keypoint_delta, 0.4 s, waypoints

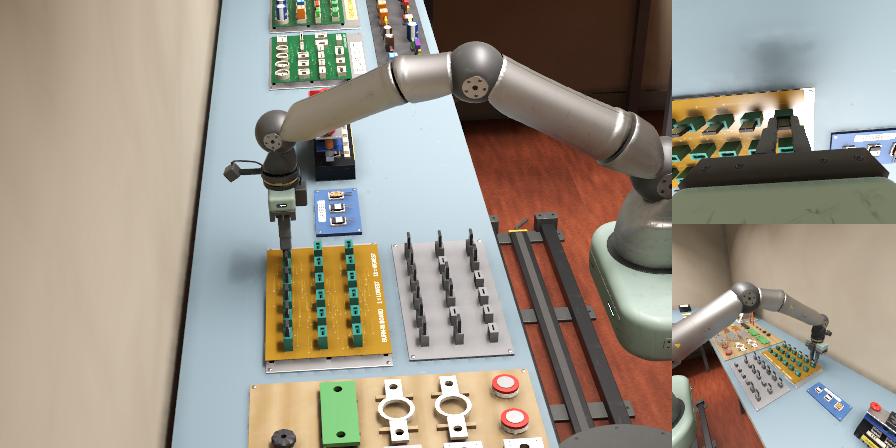R -138 1124 1740, 0 100 0, -5 0 100, 19. Base. Camera 1984, -2 53 85, 100 4 0

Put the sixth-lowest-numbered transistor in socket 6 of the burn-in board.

R500497500501501485499501515 B500500500
